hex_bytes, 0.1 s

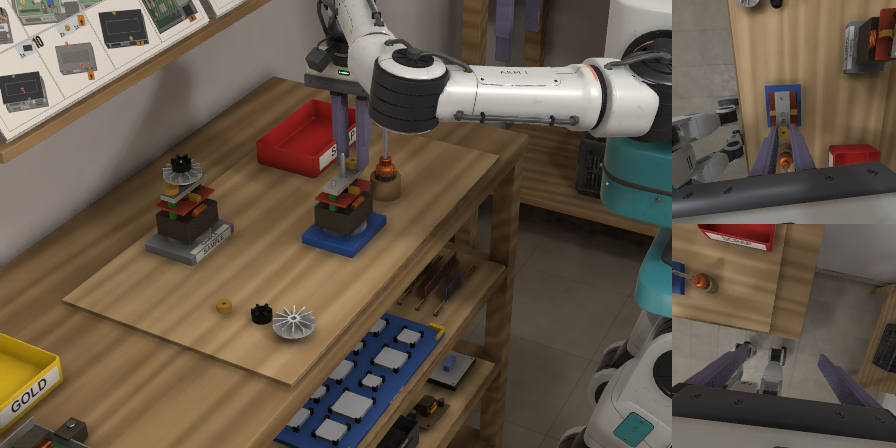R 283 750 1736, 0 100 0, 46 0 89, 128. L 4 828 1480, 0 100 0, -91 0 41, 21. Base. Camera 955, -1 54 84, 100 3 0

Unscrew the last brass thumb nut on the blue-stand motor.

800800800800800800000800800800800800800B86800800800
